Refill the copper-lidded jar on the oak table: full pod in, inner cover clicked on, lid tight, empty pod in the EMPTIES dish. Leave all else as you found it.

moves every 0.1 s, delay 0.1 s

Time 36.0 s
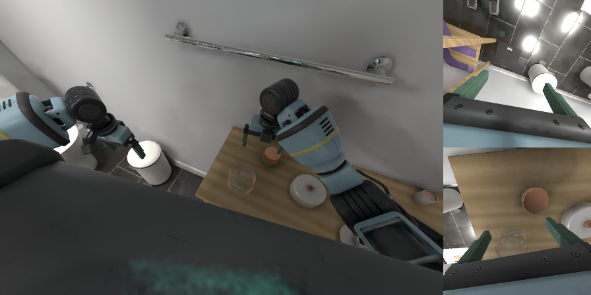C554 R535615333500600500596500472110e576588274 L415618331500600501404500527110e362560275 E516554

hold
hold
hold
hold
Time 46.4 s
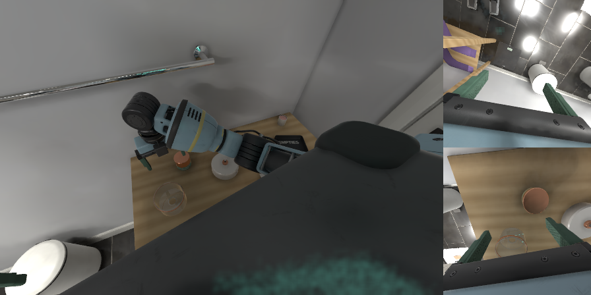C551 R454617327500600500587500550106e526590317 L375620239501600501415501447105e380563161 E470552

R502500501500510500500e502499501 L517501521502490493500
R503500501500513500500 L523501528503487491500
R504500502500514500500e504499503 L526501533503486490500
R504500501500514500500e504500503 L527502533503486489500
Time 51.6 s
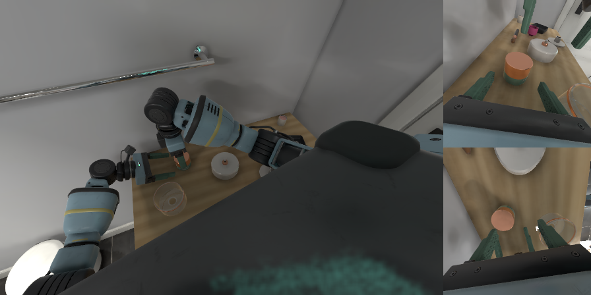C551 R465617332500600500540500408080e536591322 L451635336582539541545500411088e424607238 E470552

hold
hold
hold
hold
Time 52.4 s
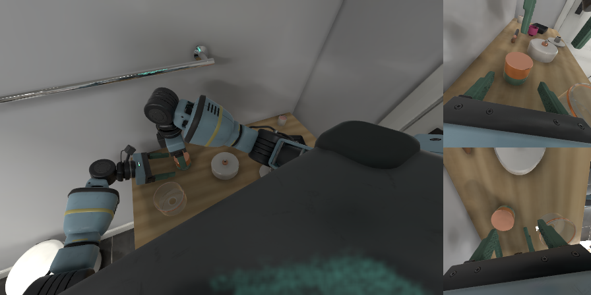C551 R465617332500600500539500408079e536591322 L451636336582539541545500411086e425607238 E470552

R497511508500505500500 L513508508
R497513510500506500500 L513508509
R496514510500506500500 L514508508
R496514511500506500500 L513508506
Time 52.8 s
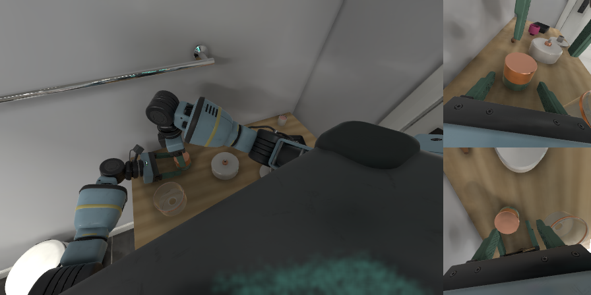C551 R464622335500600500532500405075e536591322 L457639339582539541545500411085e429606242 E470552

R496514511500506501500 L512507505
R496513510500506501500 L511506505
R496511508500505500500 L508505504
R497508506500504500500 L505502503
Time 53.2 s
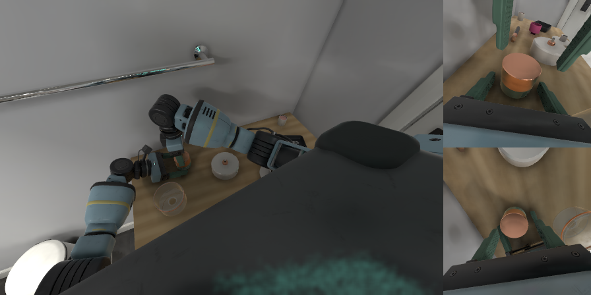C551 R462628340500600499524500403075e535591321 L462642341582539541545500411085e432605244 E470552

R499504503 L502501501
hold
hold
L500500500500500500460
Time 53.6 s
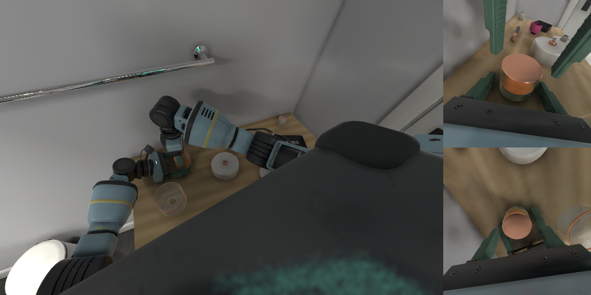C551 R462629340500600500522500402075e535591321 L463642342582539541545500411085e432605245 E470552

L499500500500500500460
L499500500500500500460
L500500500500500500460
L500500500500500500490
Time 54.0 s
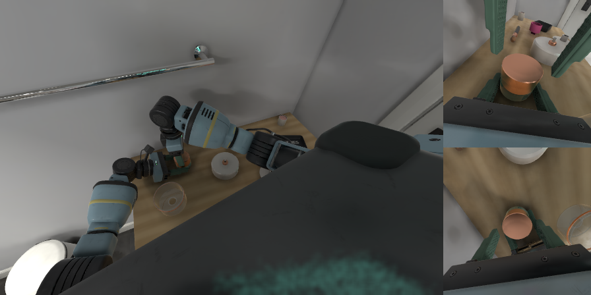C551 R462629340500600500522500402075e535591321 L462642342582539541545500411061e432605245 E470552

L500500500500500500490
L500500500500500500490
hold
hold
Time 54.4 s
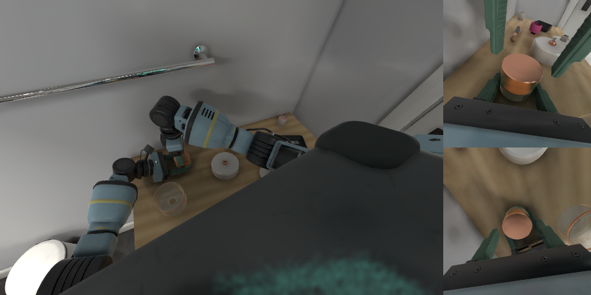C551 R462629340500600500522500402075e535591321 L462642342582539541545500411061e432605245 E470552

hold
hold
hold
hold
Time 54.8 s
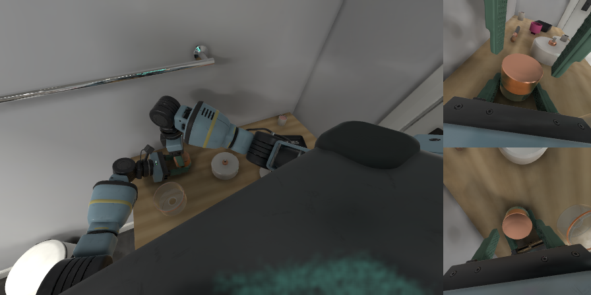C551 R462629340500600500522500402075e535591321 L462642342582539541545500411061e432605245 E470552

hold
hold
hold
hold
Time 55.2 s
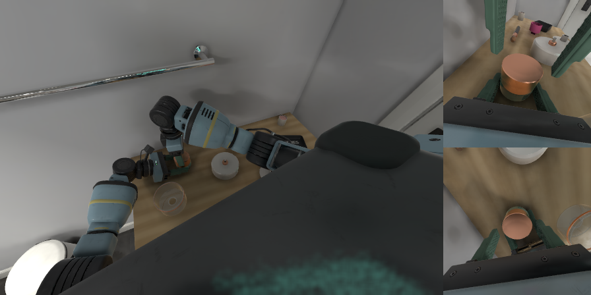C551 R462629340500600500522500402075e535591321 L462642342582539541545500411061e432605245 E470552

hold
hold
hold
hold
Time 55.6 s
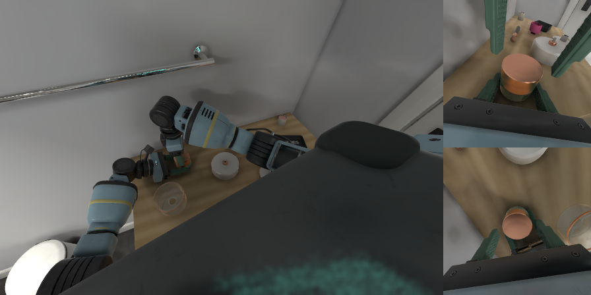C551 R462629340500600500522500402075e535591321 L462642342582539541545500411061e432605245 E470552

hold
hold
R500506500
R500512500
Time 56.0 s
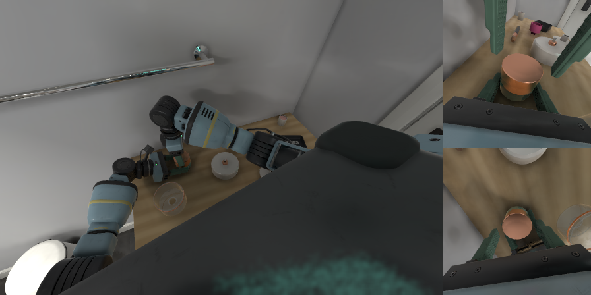C551 R462630340500600500522500402075e535592320 L462642342582539541545500411061e432605245 E470552

R500513500
R499510500
R499506500
R500503500
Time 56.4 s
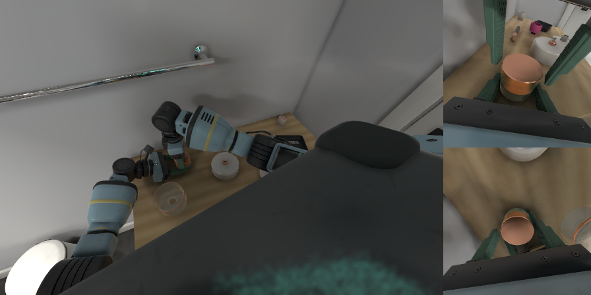C551 R461634340500600500522500402075e535593319 L462642342582539541545500411061e432605245 E470552

hold
hold
R500500500500500500460
R500500500500500500460
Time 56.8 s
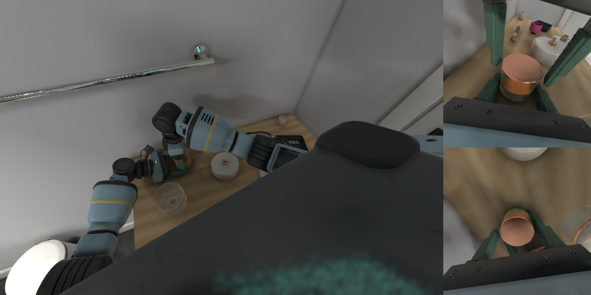C551 R461635340500600500522500402068e535593319 L462642342582539541545500411061e432605245 E470552

R500500500500500500460
R500500500500500500490
R500500500500496500490
R500500500500478500490
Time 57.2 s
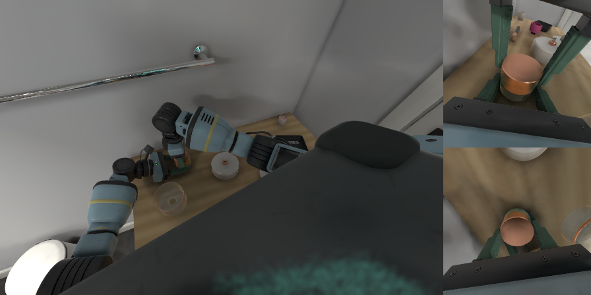C551 R461635340500600500524500403060e535593319 L462642342582539542545500411061e432605244 E470552

R500500500500458500500e504488510
R500500500500447500500
R500500500500445500500
R500500500500446500500
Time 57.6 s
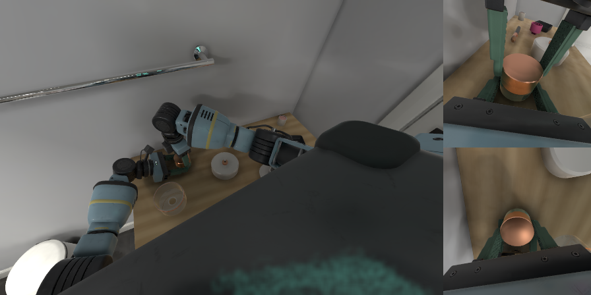C551 R461635341500600500580500441060e536589324 L462643342582539542545500411061e432605245 E470552

R500500500500446500500
R500500500500446500500e503488510
R501500500500446500500
R501500499500446500500
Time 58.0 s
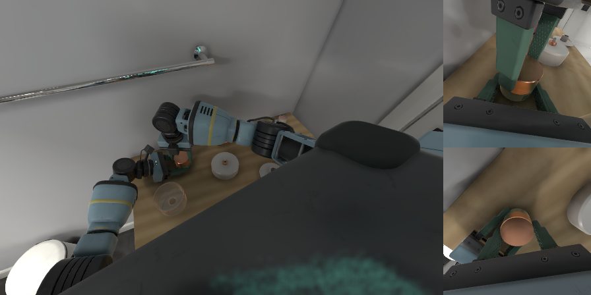C551 R461635341500600500599500516060e538584327 L462643342582539541545500411061e432605245 E470552

R501500500500446500500
R500500500500446499500
R500500500500447499500e500488506
R501500500500447500500
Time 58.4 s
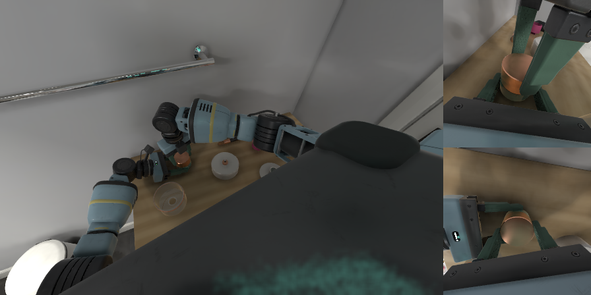C551 R461634340500600500558500582060e538580330 L462642342582539541545500411061e432605245 E470552

R501500500500446500500
R501500500500446499500
R501500500500446499500
R501500500500446499500
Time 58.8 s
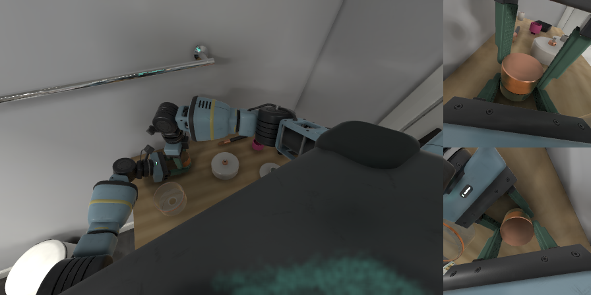C551 R461634340500600500482500598060e539576331 L462642342582539541545500411061e432605245 E470552

R501500500500446499500e500489504
R501500501500446500500
R501500501500446499500
R501500500500446499500
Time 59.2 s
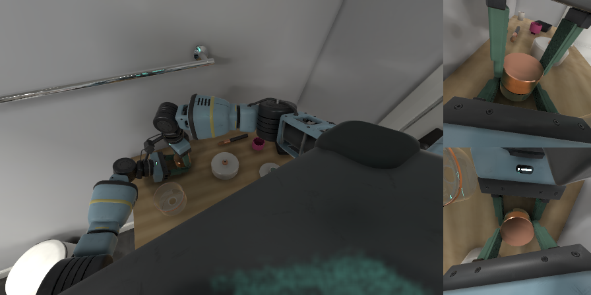C551 R461634341500600500417499556060e539573333 L462643342582539541545500411061e432605245 E470552

R500500500500446500500
R500500501500446500500e499491503
R500500501500446499500
R500500501500446500500
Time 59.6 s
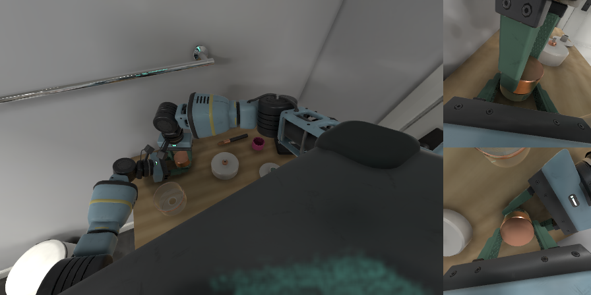C551 R461634341500600500402500480060e538569334 L462643342582539542545500411061e432605245 E470552

R500500500500446500500
R500500500500446500500
R500500500500450500511
R500500500500468500500e499494502
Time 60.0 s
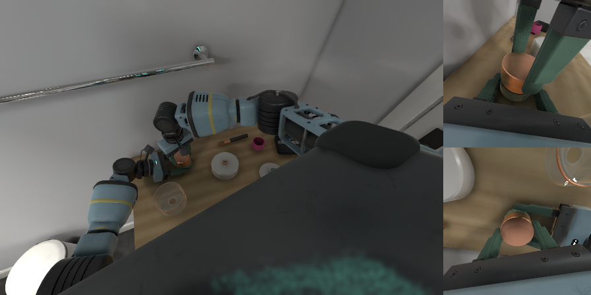C551 R461634341499600500444500417064e538568335 L462643342582539541545500411061e432605245 E470552

hold
hold
R500499500500500500500
hold
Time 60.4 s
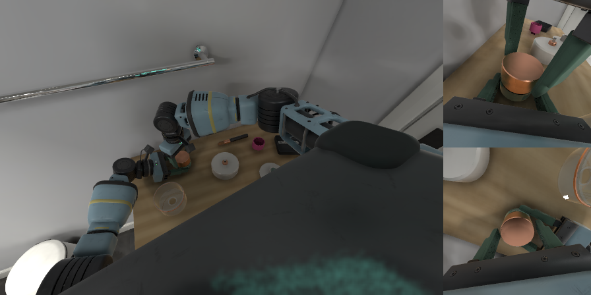C551 R461634340500600500453500412071e538566335 L462642342582539541545500411061e432605245 E470552

hold
hold
hold
hold
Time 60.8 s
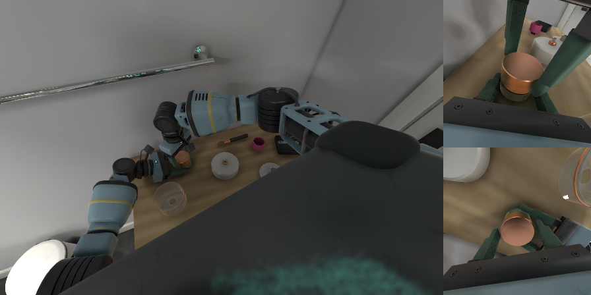C551 R461634341500600500453500412071e538566335 L462642342582539541545500411061e432605245 E470552

hold
hold
hold
hold
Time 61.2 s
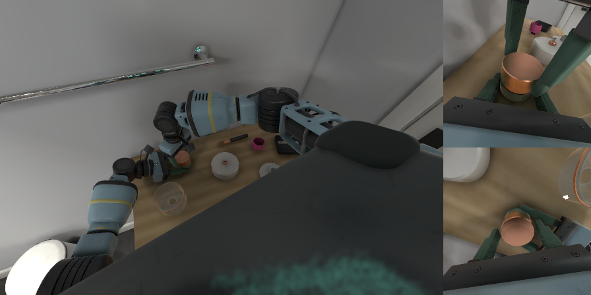C551 R461634341500600500453500412071e538566335 L462642342582539541545500411061e432605245 E470552

hold
R500500500500523500500
R500500500500546500500
R500501500500555500500
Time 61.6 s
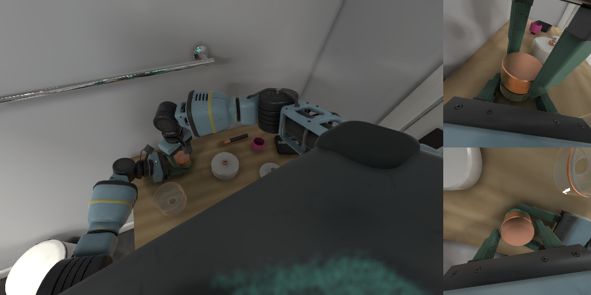C551 R462634341500600500427500431071e538568335 L462642342582539541545500411061e432605245 E470552

R499501500500555500500
R500500500500555499500e499504498
R500499500500556499500
R500500500500556500500
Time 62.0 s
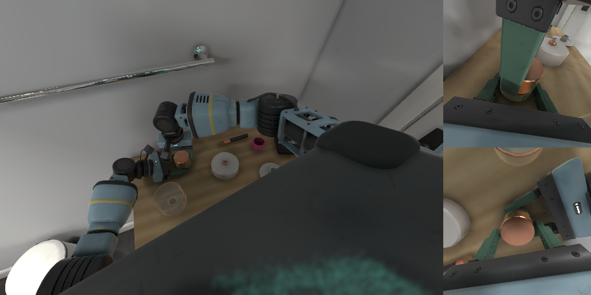C551 R461634341500600500400500506071e538570334 L462642342582539541545500411061e432605245 E470552

R500501500501556500500
R500500500501556500500e500506498
R500500499500555500500
R500500500500555500500
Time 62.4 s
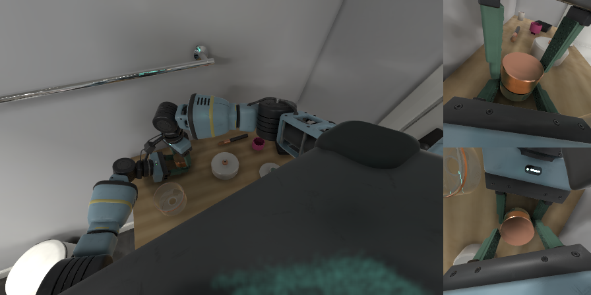C551 R461634341500600500437500577071e539573333 L462642342582539541545500411061e432605245 E470552

R500500500500556500500
R500500500500556500500
R500500500500556500500e499506497
R500501500500556500500
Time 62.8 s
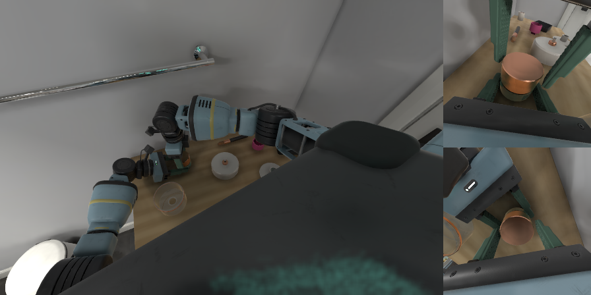C551 R461634340500600500514500599071e538577331 L462642342582539541545500411061e432605245 E470552

R500500501500556500500
R500501500500555500500
R500500500500555500500
R500500499500556500500e498508495
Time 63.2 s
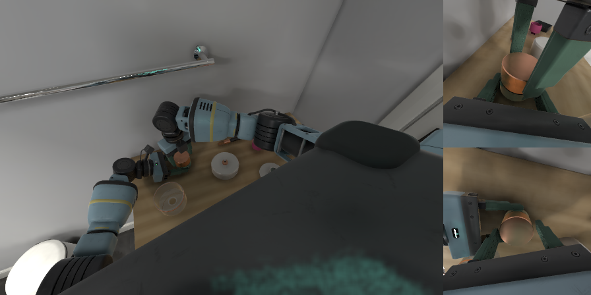C551 R461634341500600500582500557071e538582329 L462643342582539541545500411061e432605245 E470552

R500500500500556499500
R500500500500556500500
R500500500500556500500
R500500500501556500500
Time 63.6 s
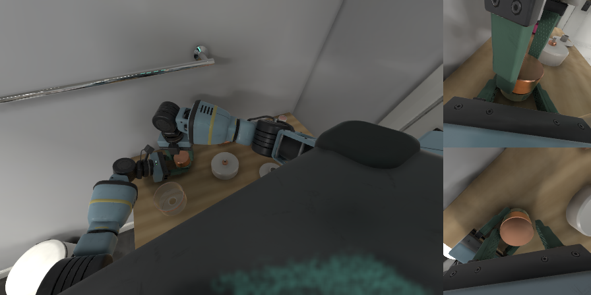C551 R461634341500600499598500478071e537586326 L462643342582539541545500411061e432605245 E470552

R500500500501552500500e497509494
R500500500500533500500
hold
hold
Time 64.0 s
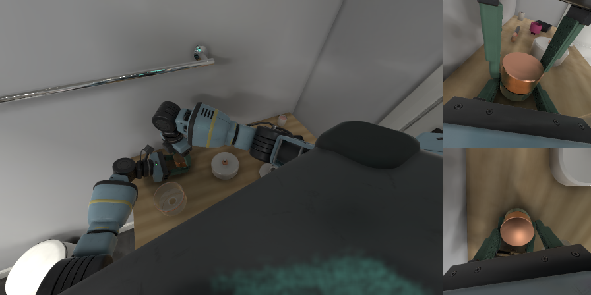C551 R461634341500600500575500434071e537588324 L462643342582539541545500411061e432605245 E470552

R500501500500500500460
R500500500500500500460
R500500499500500500460
R500500499500499500490
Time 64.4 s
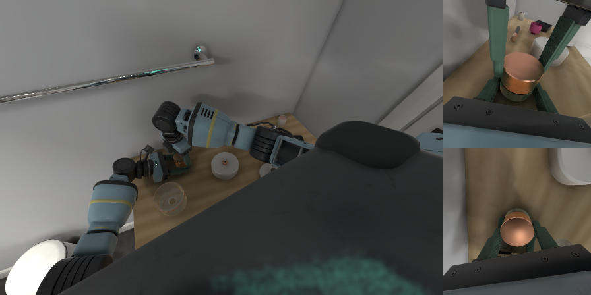C551 R461634341500600500575500434061e537588324 L462643342582539541545500411061e432605245 E470552

R500500499500496500490
R500500500500479500490
R500500500500460500500
R500500500500450500500
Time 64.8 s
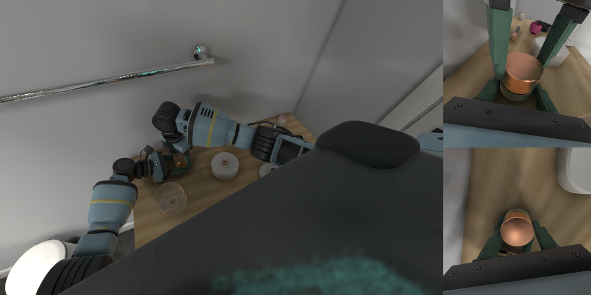C551 R461634341500600500591500459061e537587325 L462643342582539541545500411061e432605245 E470552

R500500499500449500500
R500500499500449500500e502488509
R500500499499448500500
R501500499499449500500
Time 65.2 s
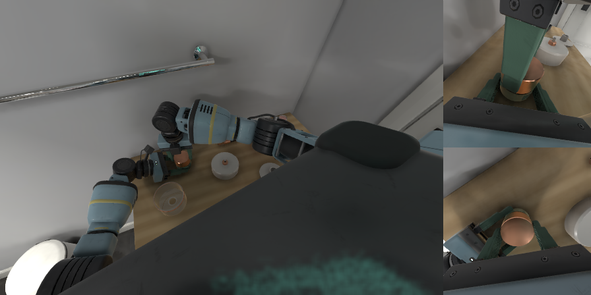C551 R461634341500600500594500533061e538582328 L462642342582539541545500411061e432605245 E470552

R501500499500449500500
R501500499500449500500
R501500500499449499500
R501500500499448499500e500488505
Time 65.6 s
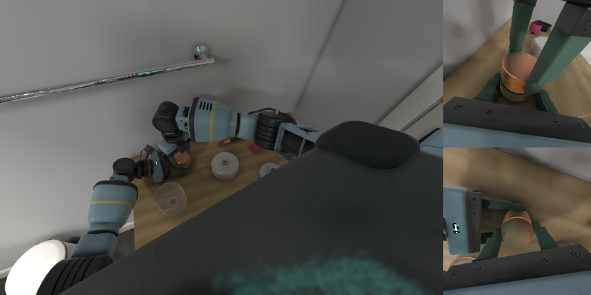C551 R461634341500600500546500589061e538579330 L463642342582539541545500411061e432605245 E470552

R501500500500448500500
R501500500500449500500
R501500500500449499500
R501500500500449499500
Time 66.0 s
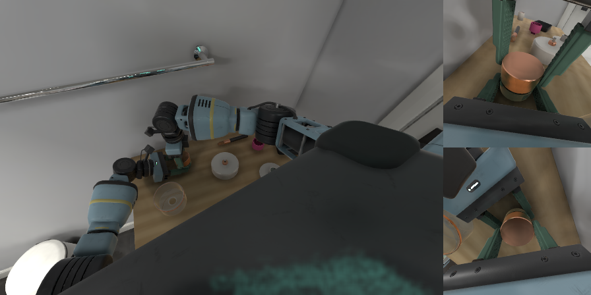C551 R461634340500600500472499596061e538575332 L462643342582539541545500411061e432605245 E470552

R501500501500449500500
R501500501500449500500e500490504
R501500501500448499500
R501500501500448499500
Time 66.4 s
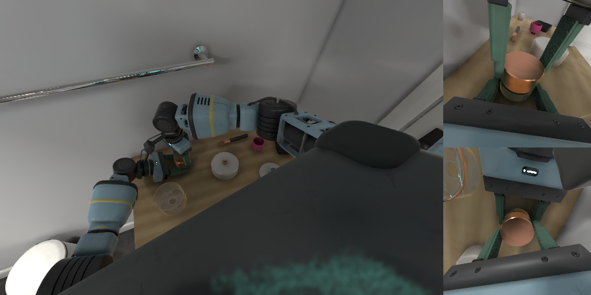C551 R461634341499600500414499550061e538572333 L462643342582539541545500411061e432605245 E470552

R501500501500449499500
R501500501500449500500
R500499501500452500500
R500498501500470499500
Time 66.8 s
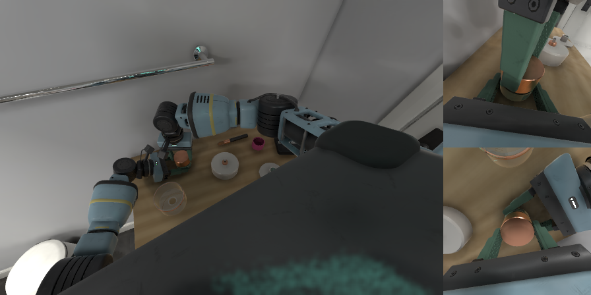C551 R461634341499600500402499479061e539570334 L462643342582539541545500411061e432605245 E470552

R500496501500489499500
hold
hold
hold
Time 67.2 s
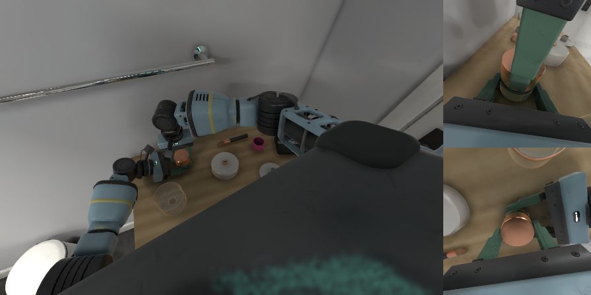C551 R461633341500600500405500470061e538569334 L462643342582539541545500411061e432605245 E470552

hold
hold
hold
hold
